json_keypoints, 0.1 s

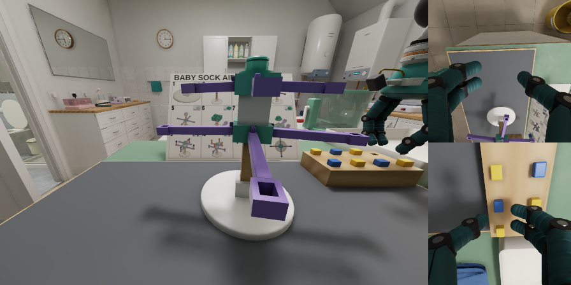R 482 -370 108, 0 -1 -100, 100 0 0, 28, tips 0 -23 145, 12 22 146, -12 22 147. L 433 376 311, 0 0 -100, 100 -9 0, 46, tips 0 32 145, 12 -31 147, -12 -31 146. Base. Head 0 20. Camera 200 0 211, 94 0 -34, 0 -100 0
{"right": {"points": [481.8, -369.0, 228.4, 458.0, -369.6, 108.4, 505.7, -369.7, 108.5], "thumb": [0.0, -22.9, 145.5], "index": [11.5, 22.1, 146.3], "middle": [-11.5, 21.7, 146.6]}, "left": {"points": [433.0, 376.1, 431.3, 465.8, 373.1, 311.4, 400.3, 378.9, 311.3], "thumb": [0.0, 31.9, 145.2], "index": [11.5, -30.9, 146.6], "middle": [-11.5, -31.1, 146.2]}, "base": [0.0, 0.0, 0.000], "head": [0.000, 0.351]}

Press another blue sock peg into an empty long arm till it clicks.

{"right": {"points": [481.2, -368.0, 200.4, 457.0, -368.6, 80.5, 504.5, -368.7, 80.4], "thumb": [0.0, -23.0, 145.5], "index": [11.5, 22.2, 146.2], "middle": [-11.5, 21.8, 146.6]}, "left": {"points": [433.6, 375.9, 430.9, 466.3, 373.0, 310.8, 400.7, 378.8, 310.9], "thumb": [0.0, 32.5, 145.2], "index": [11.5, -31.0, 146.6], "middle": [-11.5, -31.5, 146.1]}, "base": [0.0, 0.1, 0.000]}
